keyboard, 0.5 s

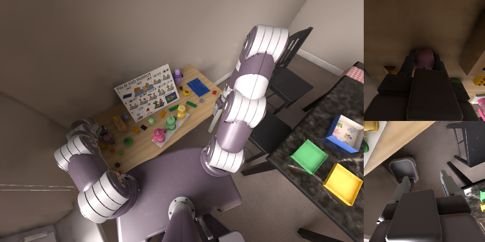R 241 688 430, 0 100 0, 95 0 32, 80. L -556 920 346, 1 100 0, 88 -1 47, 48. Base. Camera 937, 0 89 46, 100 0 0

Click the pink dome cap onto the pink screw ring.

L> d10 r47 w1 x10
